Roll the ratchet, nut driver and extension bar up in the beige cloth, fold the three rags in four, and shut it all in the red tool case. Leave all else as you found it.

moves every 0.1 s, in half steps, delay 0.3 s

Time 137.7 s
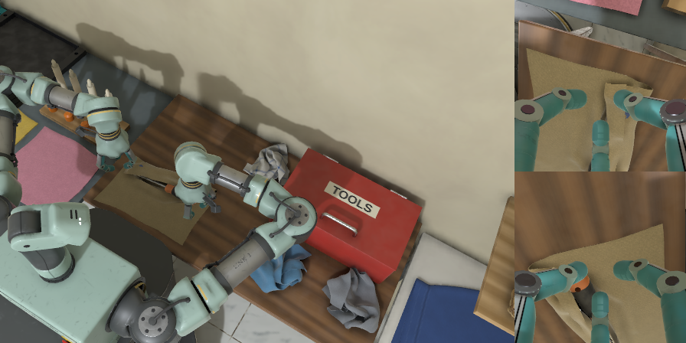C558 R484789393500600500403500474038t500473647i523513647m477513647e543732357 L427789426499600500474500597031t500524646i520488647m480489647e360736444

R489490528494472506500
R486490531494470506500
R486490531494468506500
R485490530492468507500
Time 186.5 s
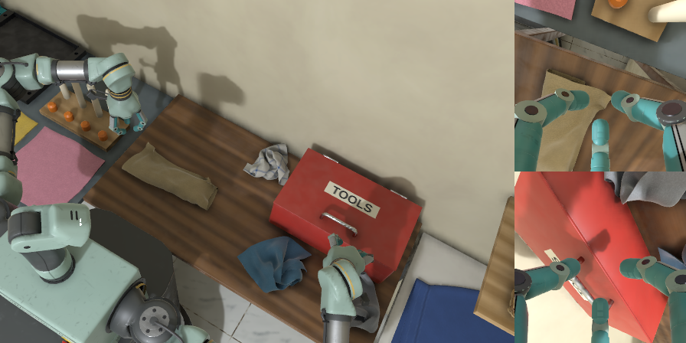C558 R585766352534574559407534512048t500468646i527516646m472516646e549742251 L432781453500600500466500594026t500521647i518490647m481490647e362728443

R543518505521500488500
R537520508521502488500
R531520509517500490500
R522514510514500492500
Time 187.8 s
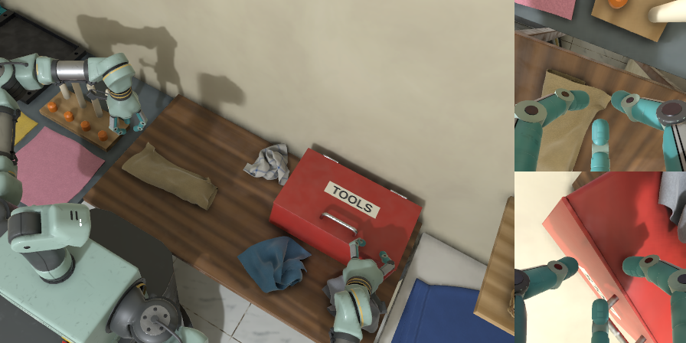C558 R600773355543553573412542521050t500467646i529517646m472516646e546744247 L432781453499600500466500594026t500521647i518490647m481490647e362728443

R498496501
R500496504
R501496506
R501498509
R501498509
R501496509
R502496508
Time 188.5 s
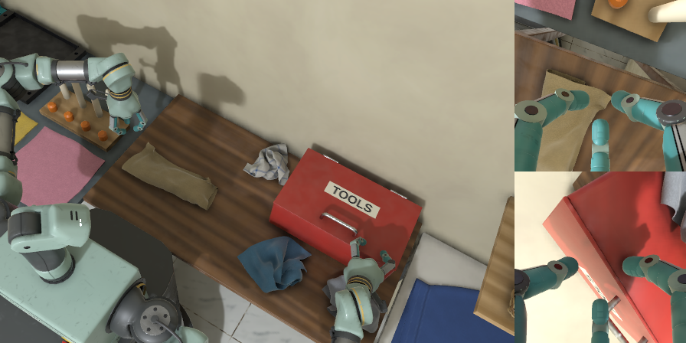C558 R601773356543553573412542521050t500467646i529517646m472516646e547743248 L432781453499600500466500594026t500521647i518490647m481490647e362728443

R501496506
hold
hold
L497498499
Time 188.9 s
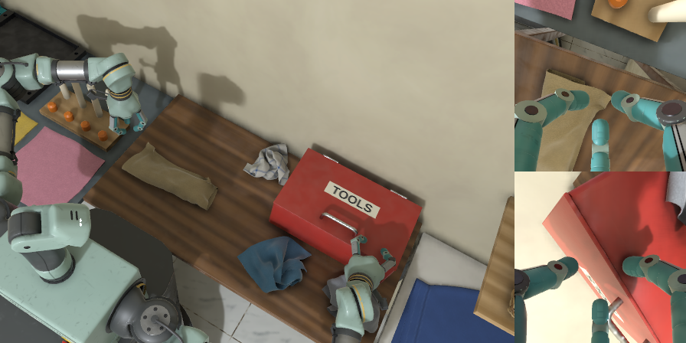C558 R602773357543553573412542521050t500467646i529517646m472516646e548743249 L432781453500600500466500594026t500521647i518490647m481490647e362728443

hold
Ri499499501
hold
R499496503
R499494503
R499492503
R499490503
R499486503
R499484503
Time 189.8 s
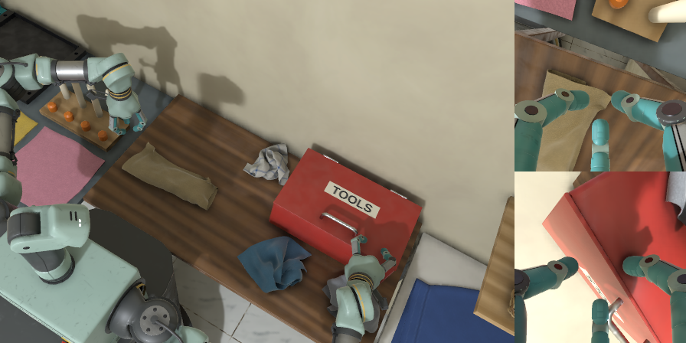C558 R601773357542554573412542521050t500467646i529517647m472516646e548743249 L431780453500600500466500594026t500521647i518490647m481490647e362728443

R499482503i497498499
R499482503i495497498
R500482504
R501482506i494496498
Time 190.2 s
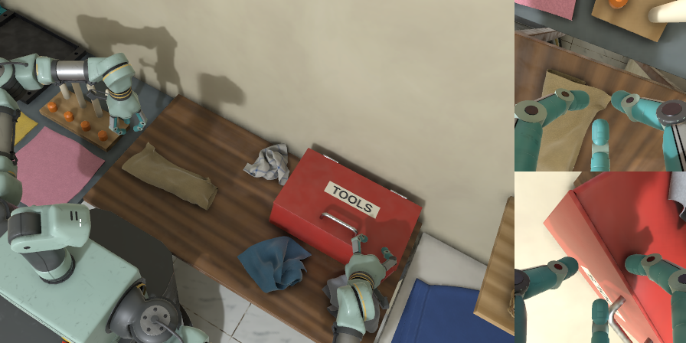C558 R602772357542554573412542521052t500467646i532518648m472516646e548743250 L432781453499600500466500594026t500521647i518490647m481490647e362728443

R502482508
R502484508i492495498
R502486511
R502488511i492496499
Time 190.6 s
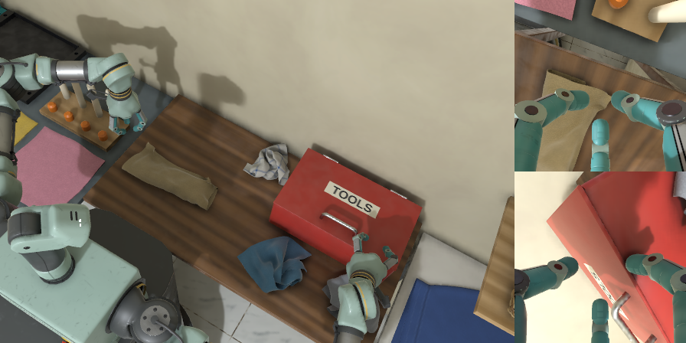C558 R602770357542554573412542521052t500467646i532518647m472516646e548743250 L431780453500600500466500594026t500521647i518490647m481490647e362728443

R501488509i492496499
hold
Ri492497499
hold
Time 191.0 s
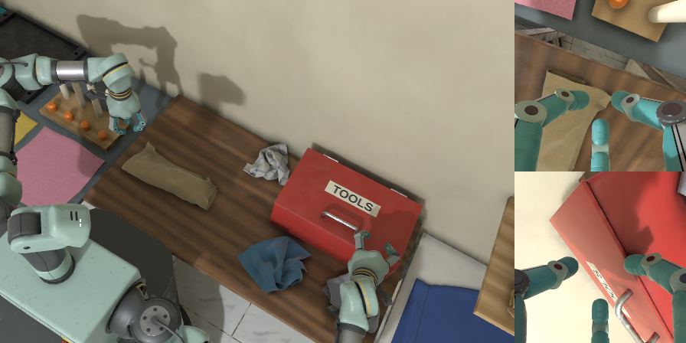C558 R603768359542554573412542521051t500467646i530516647m472516646e549743252 L432780453499600500466500594026t500521647i518490647m481490647e362728443

Ri491497498
hold
Ri491498498
R498492504503500498500
R497490502507500496500
R497486502510500494500
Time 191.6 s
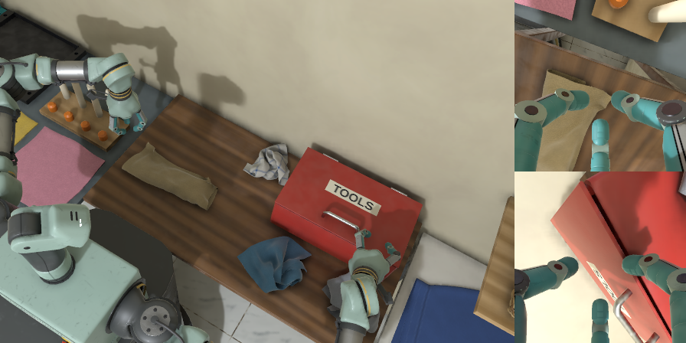C558 R603768359543554573412542521050t500467646i529516647m472516646e549743252 L431780453499600500466500594026t500521647i518490647m481490647e362728443

R496484500514500492500i492499498
R495484499514500492500
R495484499515500491500
R495482499515500491500e491508489
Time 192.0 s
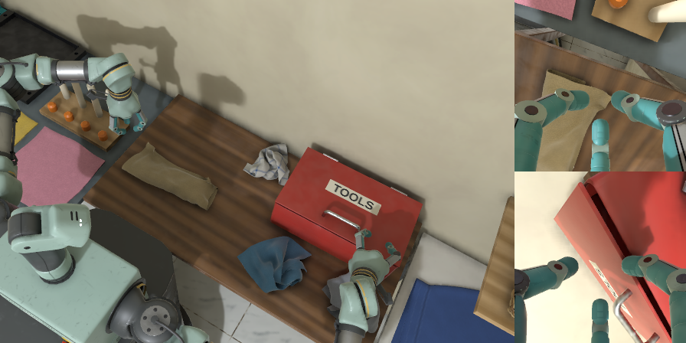C558 R603767359544550575413543523049t500467646i528515647m472516646e548743250 L432780453499600500466500594026t500521647i518490647m481490647e362728443

R495482499515500491500i493500499e492512491 Le503502501
R496484500515500491500
R496484500515498491500i494500499
R494486501515498491500
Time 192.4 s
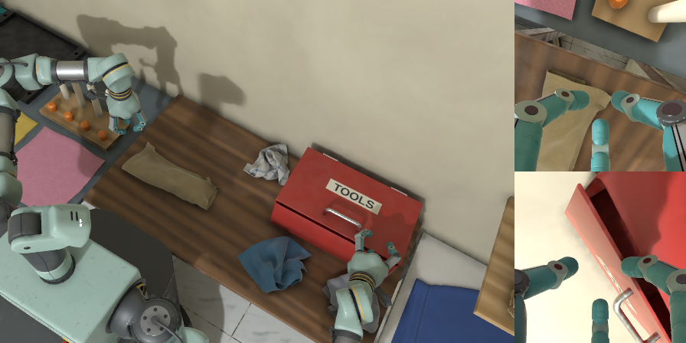C558 R603765358547541578415546526048t500467646i527515646m472516646e546744247 L431781453499600500466500594026t500521647i518490647m481490647e362728443

R494486501515498491500i495500499
R496486500515500491500
R496486500515500491500
R496486500515500491500i496501500
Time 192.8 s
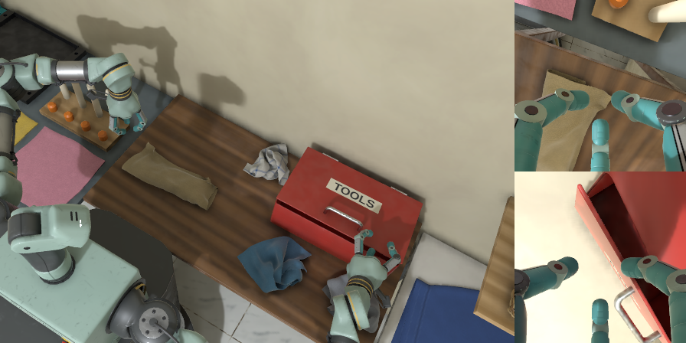C558 R602763358548532581417548530048t500467646i527516646m472516646e545745245 L431780453499600500466500594026t500521647i518490647m481490647e362728443

R494486501515500491500
R494488501514498492500i497501500
R494490501510498494500i497501500
R495492503507498496500i497501500
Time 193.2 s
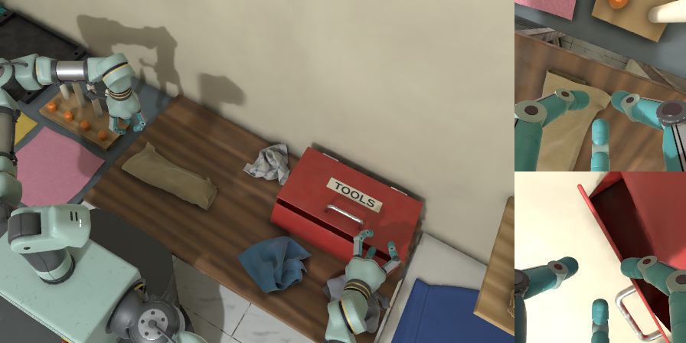C558 R602761357550523584420549534048t500467646i527516646m472516646e544748244 L431780453499600500466500594026t500521647i518490647m481490647e362728443

hold
Ri497502500
Ri498502500
R498492504
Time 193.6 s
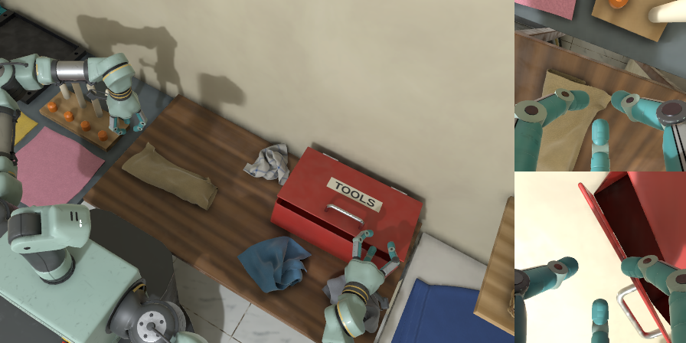C558 R602761357550519585421550536049t500467646i527516646m472516646e543750243 L432780453499600500466500594026t500521647i518490647m481490647e362728443

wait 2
R498488504503500498500
R498482504507500496500
R499474505510500494500
R499468505512500493500
R500462507513498495500
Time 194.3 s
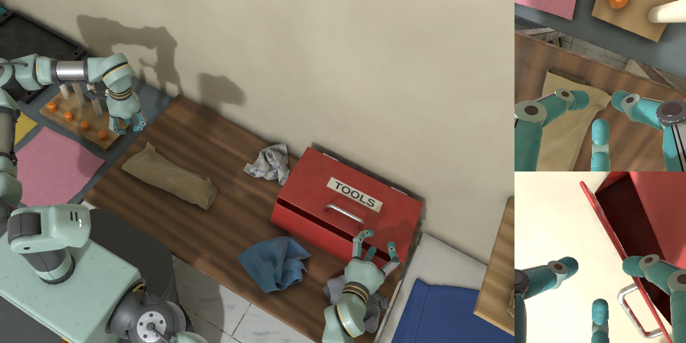C558 R602760357550518585421550536050t500467646i529517646m472516646e543750243 L431780453499600500466500594026t500521647i518490647m481490647e362728443

R500462507513498495500
R500462507512498493500
R499462510512500493500
R501462509512500493500i497502501
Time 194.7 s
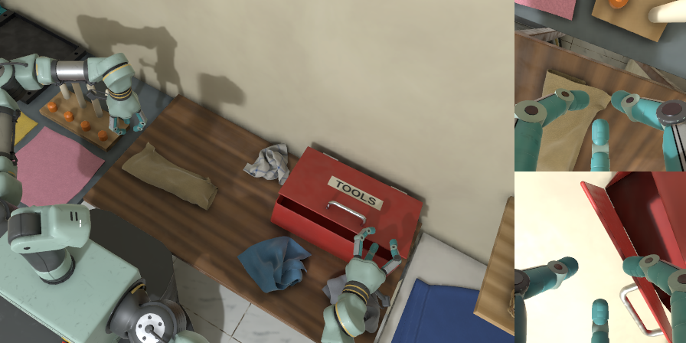C558 R602756358550511586423550539050t500467646i529517646m472516646e543752243 L431780453499600500466500594026t500521647i518490647m481490647e362728443

R502462511512500493500
R502464511512500493500i498502501
R503464512512500493500
R503464512512500493500i500502500
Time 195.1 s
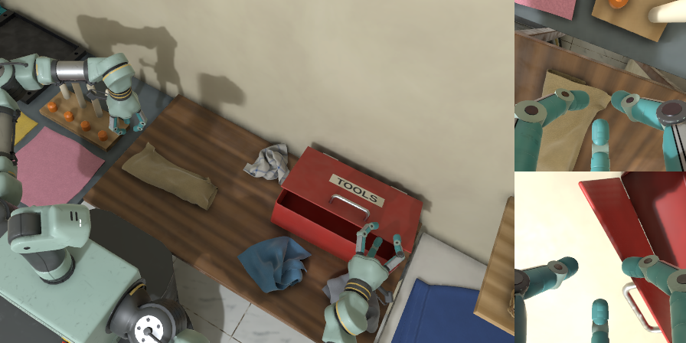C558 R603750359551504586424550542049t500467646i527516646m472516646e543754245 L431780453499600500466500594026t500521647i518490647m481490647e362728443

R504464514512498493500i501502500
R504464514512498493500
R505466513512500493500i502502501
R505466513510500494500i502502501
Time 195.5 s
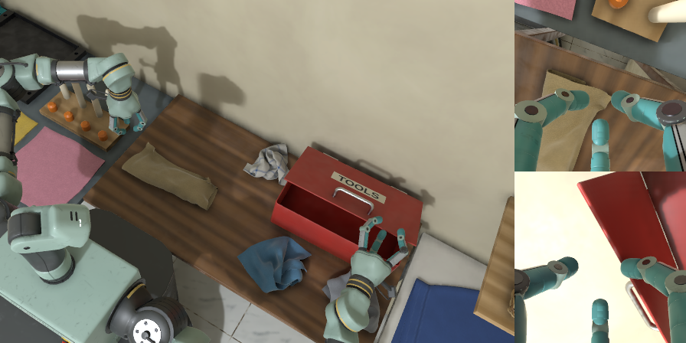C558 R604745361551497586426550545048t500467646i526516646m472516646e545756247 L431781453500600500466500594026t500521647i518490647m481490647e362728443

R506468515509500495500
R506468515i502501500
R507470517505500497500i501500500
R507470517i500499500
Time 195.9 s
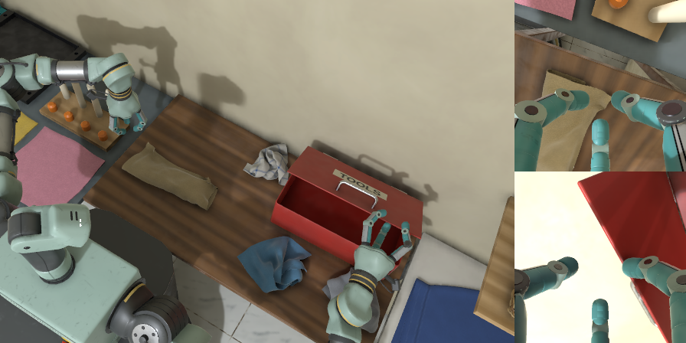C558 R605740363550490586428550548050t500467646i528518647m472516646e547758250 L431781453499600500466500594026t500521647i518490647m481490647e362728443

R509474520
R511476522i499498500
R511478522498500501500i499497500
R512478521497500502500
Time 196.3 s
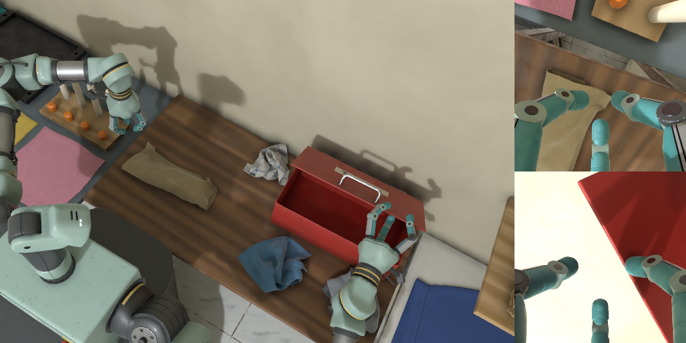C558 R607735366550487586429550549051t500467646i530519647m472516646e549756253 L431781453499600500466500594026t500521647i518490647m481490647e362728443

R512480521493500504500
R513480522493502504500i499498500
R512480523490502503500
R513480525489502504500i499498500
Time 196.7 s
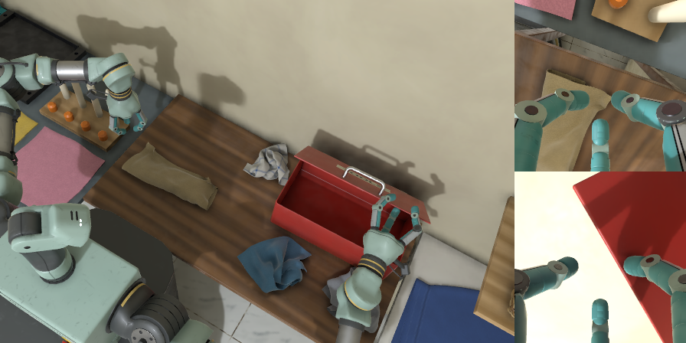C558 R609733370550488586428550549050t500467646i529517647m472516646e552750257 L431781453499600500466500594026t500521647i518490647m481490647e362728443

R512480523488500507500
R508484521490500506500i499499500
R506486515491500505500
R502490508i499500500
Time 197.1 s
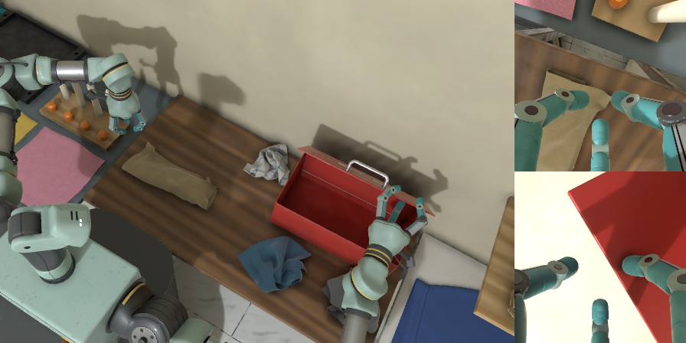C558 R612730375551495586427550546050t500467646i529516647m472516646e554743261 L431781453499600500466500594026t500521647i518490647m481490647e362728443

Ri499501500
hold
R497496499
hold
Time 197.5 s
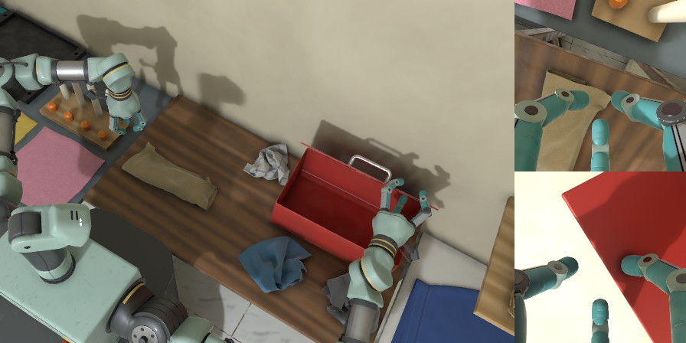C558 R613729378551500586425550544049t500467646i529515647m472516646e555740263 L431781453499600500466500594026t500521647i518490647m481490647e362728443

hold
R500492504
R503486510498500501500
R508480518i499501499
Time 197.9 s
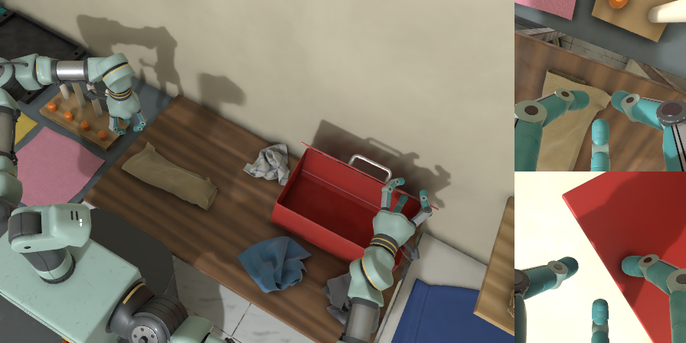C558 R614729378551500586426550544049t500467646i529516647m472516646e555740263 L431780453499600500466500594026t500521647i518490647m481490647e362728443

R513476525497500502500
R516476530497500502500e514470538
R517474532
R517476532498500501500i499500500
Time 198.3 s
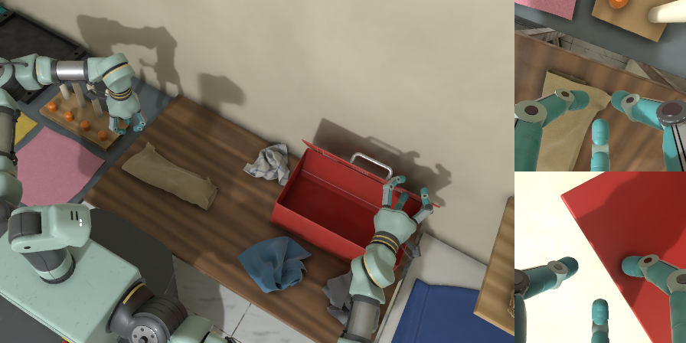C558 R615728380551501586425550543050t500467646i529517646m472516646e556737266 L431780453499600500466500594026t500521647i518490647m481490647e362728443

R516476530i499500501
R517476532
R517478532
R517480532
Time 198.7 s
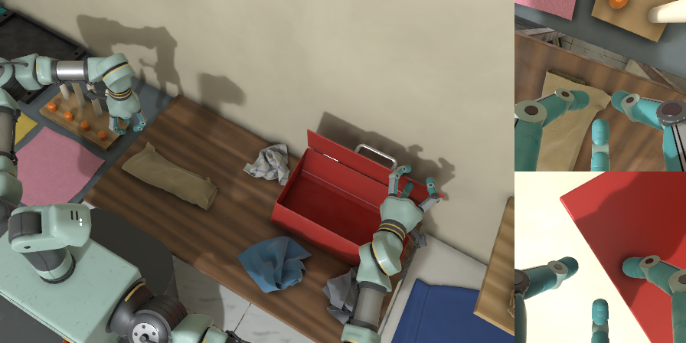C558 R618724386551504586425550542050t500467646i528517646m472516646e558732272 L431781453499600500466500594026t500521647i518490647m481490647e362728443

R517482532i500499500
R516484530i500498500
R515486526
R512488521
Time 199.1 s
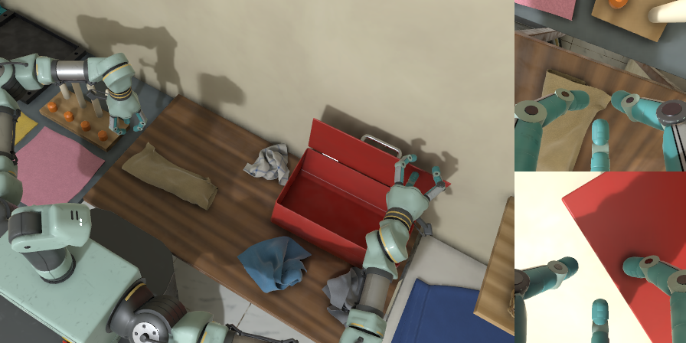C558 R621721391551504586424550542050t500467646i528518647m472516646e559728279 L431781453499600500466500594026t500521647i518490647m481490647e362728443

R508490518
R507490517
R507490517
R506492515
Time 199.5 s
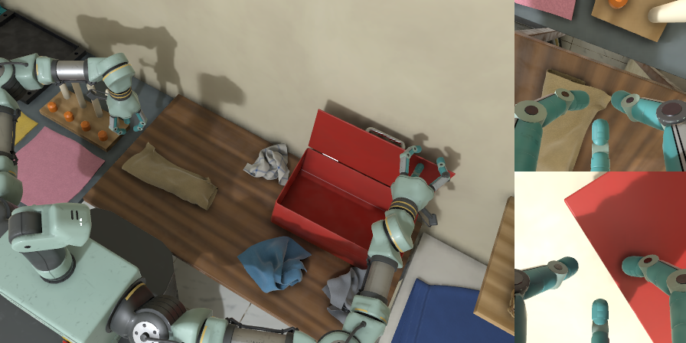C558 R624720396551504586424550542049t500467646i528516647m472516646e560724284 L431781453499600500466500594026t500521647i518490647m481490647e362728443

R506494515
R505494513
R504494511i500501500
R502494511
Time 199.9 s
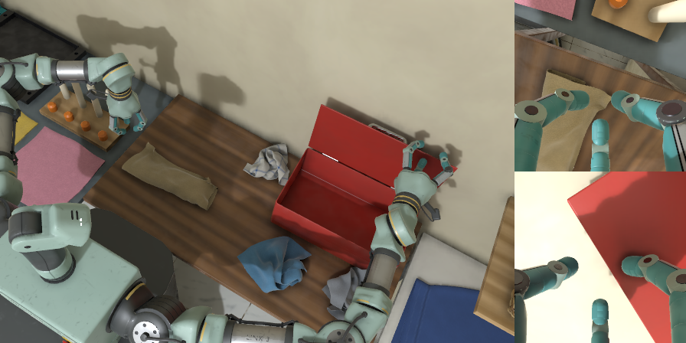C558 R626719399551504586425550542049t500467646i528516647m472516646e560722288 L431781453499600500466500594026t500521647i518490647m481490647e362728443

R503494510
R502496508
R501494506
hold
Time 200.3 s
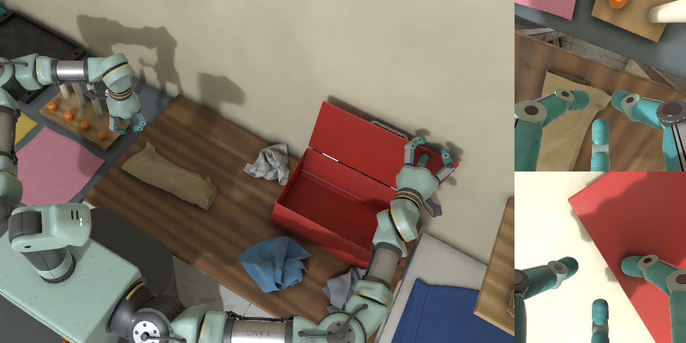C558 R627719401551504586425550542049t500467646i528516647m472516646e560721290 L431781453499600500466500594026t500521647i518490647m481490647e362728443

hold
Ri501500500
hold
hold
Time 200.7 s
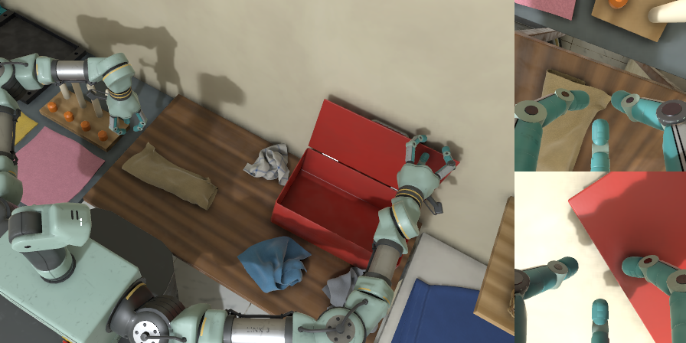C558 R628718402551504586425550542049t500467646i528517647m472516646e560720292 L431780453500600500466500594026t500521647i518490647m481490647e362728443

R496496498
R494496494
R492498491
R491498489
R490498487
R488498488
R489496490
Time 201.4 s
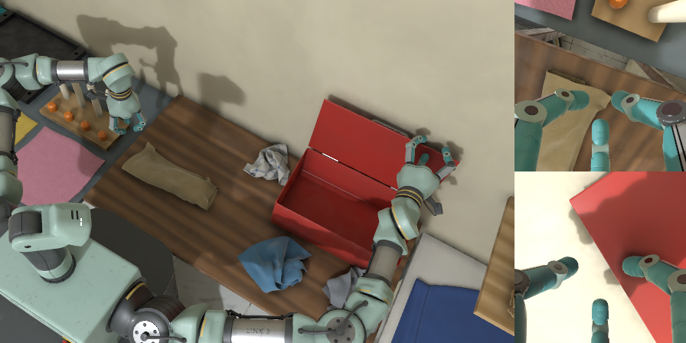C558 R628719401551504586425550542050t500467646i529517647m472516646e560721290 L431781453499600500466500594026t500521647i518490647m481490647e362728443

R490496492
hold
hold
hold
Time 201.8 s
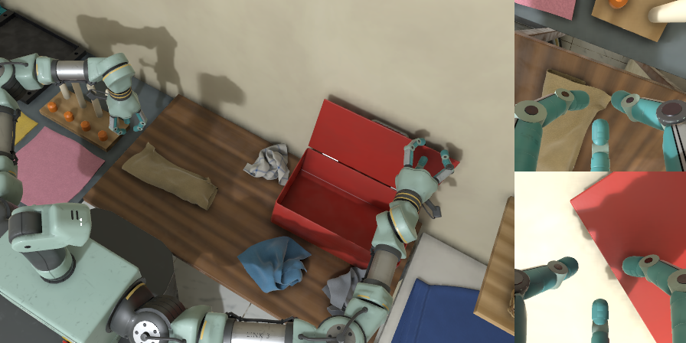C558 R626719400551504586425550542050t500467646i529517647m472516646e560722288 L431781453499600500466500594026t500521647i518490647m481490647e362728443

R490500494497500502500t500495500i504502500m496502500
R481506491492498502500t500487500i511506500m489507500e498494492
R463514485484498505500t500480500i518510500m482510500e497496483
R446522479475498505500t500475500i522513500m478513500e496508470
R427530476467498508500t500475500i523514500m476514500e496514465
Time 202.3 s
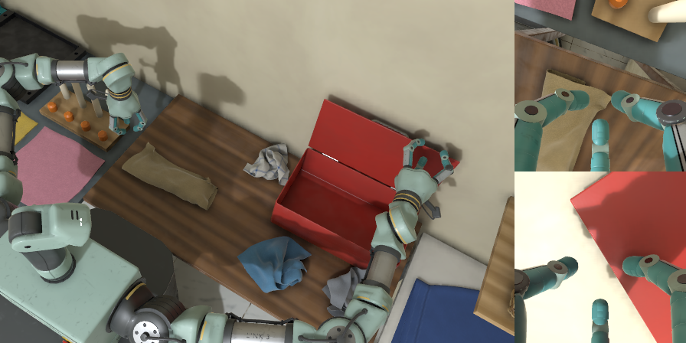C558 R626719399551505586424550542055t500465646i531518647m470517646e560722287 L432781453499600500466500594026t500521647i518490647m481490647e362728443

R415536474463496508500t500480500i519511500m481511500e496512470
R407538476459494510500t500488500i512507499e498510480
R403538478458494508500t500494500i505503499
R397536487458490508500
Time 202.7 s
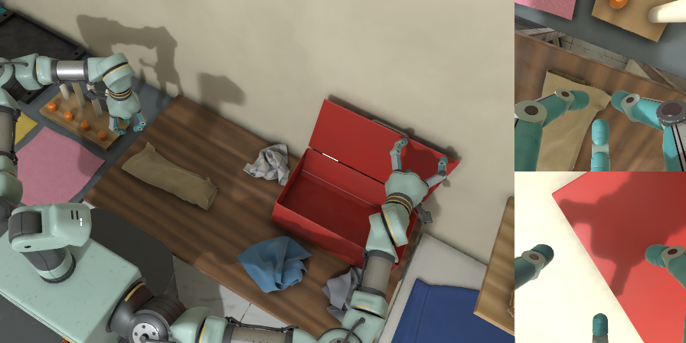C558 R617724396549519585422553534114t500435647i556533647m444533647e559724281 L431780453499600500466500594026t500521647i518490647m481490647e362728443

R394538491459490506500
R390536495459488506500
R389536496460488503500
R388534499460486503500
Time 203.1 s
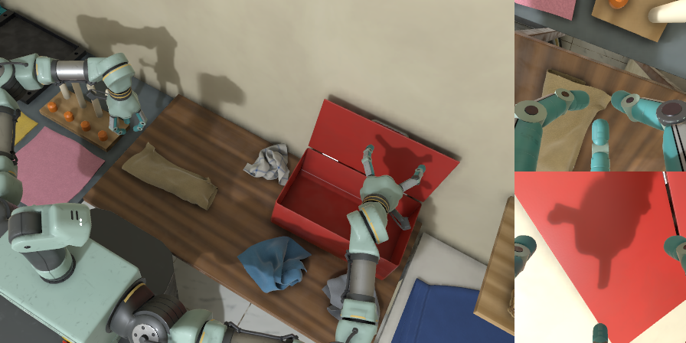C558 R600732392545541580418555517132t500426647i564537647m436537647e558724278 L431780453499600500466500594026t500521647i518490647m481490647e362728443

R388534499460486503500e493448535
R388534499459486506500e493448544
R388534499459486506500e493450551
R389536501459486506500
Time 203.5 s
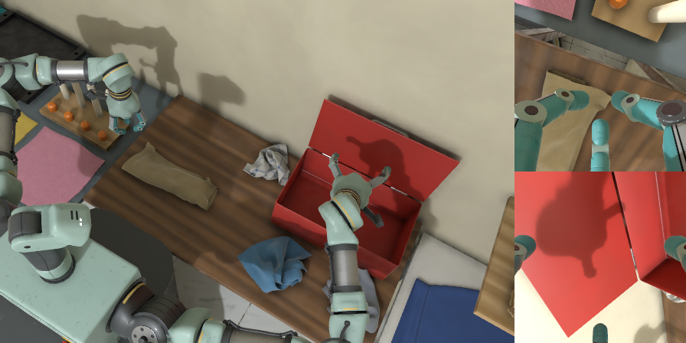C558 R581739391538560571417556498132t500426647i564537647m436537647e558718281 L431781453499600500466500594026t500521647i518490647m481490647e362728443

R391538504461484505500
R391536509464484503500
R390536514467482503500
R390536519470480504500
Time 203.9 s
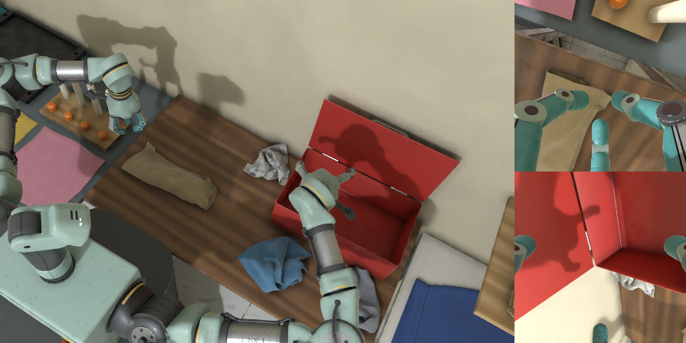C558 R562746391531576557416550478132t500426647i564537647m436537647e556709290 L431781453499600500466500594026t500521647i518490647m481490647e362728443

R392538522473478505500
R391538525475476505500e473460588
R391538525475476505500
R392536527475476505500
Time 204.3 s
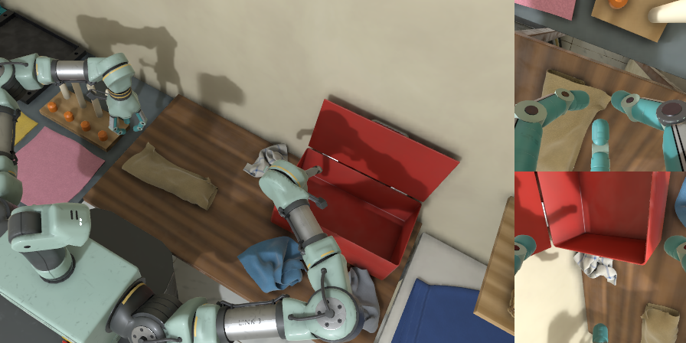C558 R543753393524587544419543460132t500426647i564537647m436537647e553700303 L431781453500600500466500594026t500521647i518490647m481490647e362728443

R392536527475476505500
R392536527475476505500
R394538525475476505500
R396538524475476505500
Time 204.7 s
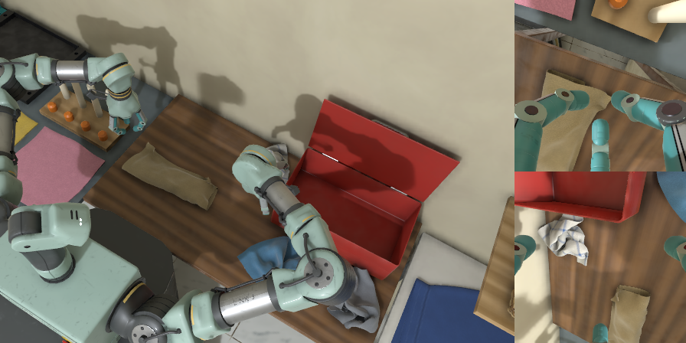C558 R525761398516593533425533443132t500426647i564537647m436537647e547694319 L431781453500600500466500594026t500521647i518490647m481490647e362728443

R399538525475478505500
R403536525479480503500
R412532524483482503500e448506589
R424530524489484504500e454512576
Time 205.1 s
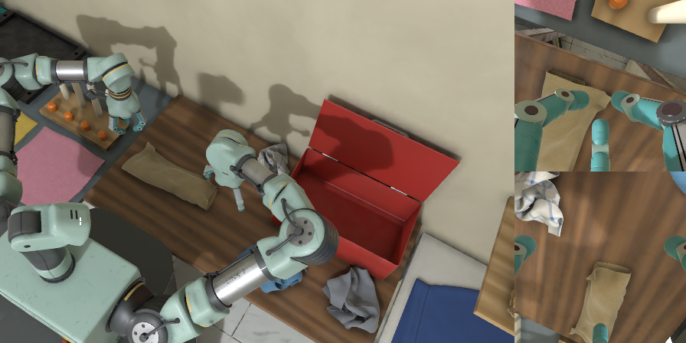C558 R506768402510597520433522429132t500426647i564537647m436537647e539693337 L431781453500600500466500594026t500521647i518490647m481490647e362728443

R433526524491486505500
R439526522493486504500
R442526523493486504500
R442526523493488504500
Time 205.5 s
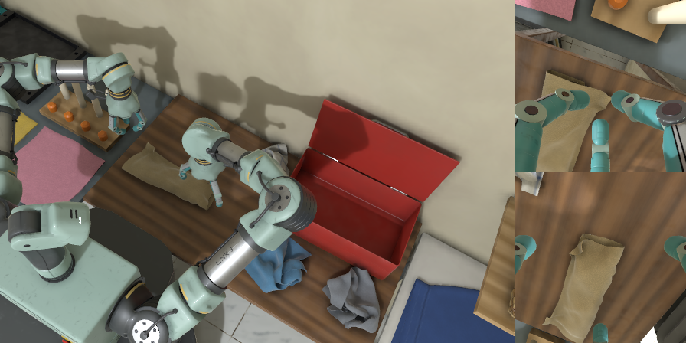C558 R491774406506599511441512420132t500426647i564537647m436537647e530694351 L431781453500600500466500594026t500521647i518490647m481490647e362728443

R442526523495488503500
R443524525495488503500
R443526525495488503500
R443526525495488503500
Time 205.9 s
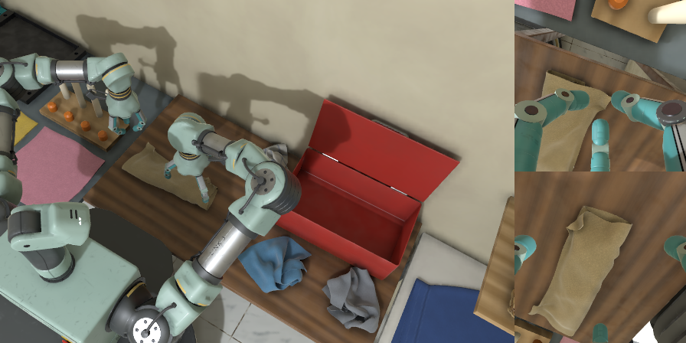C558 R481779411504600506447507415132t500426647i564537647m436537647e524697360 L431781453500600500466500594026t500521647i518490647m481490647e362728443

R443526522495488503500
R447522520495488503500e458526543
R455520518495490503500
R466514513497492502500
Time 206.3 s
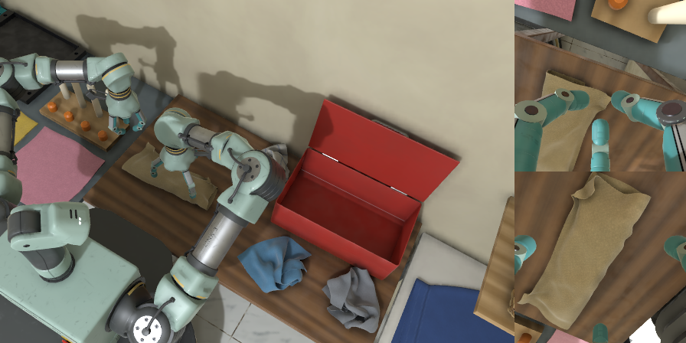C558 R470784415502600503453503412132t500426647i564537647m436537647e517702369 L431781453500600500466500594026t500521647i518490647m481490647e362728443

R476510507
hold
hold
hold
